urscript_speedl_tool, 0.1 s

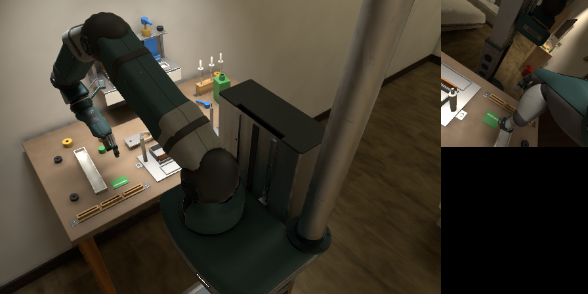R -327 716 779, 13 99 9, 58 0 -82, 46, tips 15 5 122, 15 89 122, 6 43 75. Base. Camera 1720, 1 67 74, 100 -2 0

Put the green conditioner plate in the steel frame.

speedl(in_tool([-0.022, 0.000, 0.111, 0.00, 0.00, 0.00]), a=5)
rq_move(170)
set_thumb([0.006, 0.040, -0.014])
set_index([0.001, -0.002, 0.030])
set_middle([0.000, 0.000, 0.000])
set_base([0.000, 0.000, 0.00])
